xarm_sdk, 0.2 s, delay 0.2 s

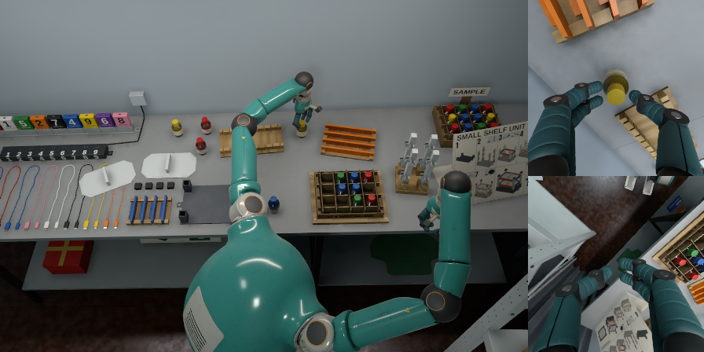R 529 -139 311, -1 -1 -100, -27 96 -1, 8, tips 0 -13 145, 12 11 146, -12 12 146. L 522 589 83, -1 1 -100, -89 -46 1, 36, tips 0 27 145, 12 -26 147, -12 -26 147. Base. Camera -169 -494 1551, 24 52 -82, 88 -48 -5
right.set_servo_cartesian([528.6, -138.7, 311.3, -179.6, -0.5, -164.4])
right.set_gripper_position(53)
right.move_thumb(0.0, -13.0, 145.2)
right.move_index(11.5, 11.5, 146.0)
right.move_middle(-11.5, 12.4, 146.5)
left.set_servo_cartesian([521.9, 588.5, 83.3, 179.4, 0.7, -62.6])
left.set_gripper_position(245)
left.move_thumb(0.0, 27.3, 145.4)
left.move_index(11.5, -26.1, 146.8)
left.move_middle(-11.5, -26.1, 146.8)
base.move(0.0, 0.0, 0.0)

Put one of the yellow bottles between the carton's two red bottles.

right.set_servo_cartesian([528.7, -138.8, 311.3, -179.6, -0.5, -164.4])
right.move_thumb(0.0, -12.2, 145.2)
right.move_index(11.5, 10.8, 145.9)
right.move_middle(-11.5, 11.6, 146.4)
left.set_servo_cartesian([521.7, 588.6, 81.4, 179.5, 0.7, -62.6])
left.set_gripper_position(179)
left.move_thumb(0.0, 22.3, 145.4)
left.move_index(11.5, -21.2, 146.8)
left.move_middle(-11.5, -21.1, 146.8)
base.move(0.1, -0.2, 0.0)
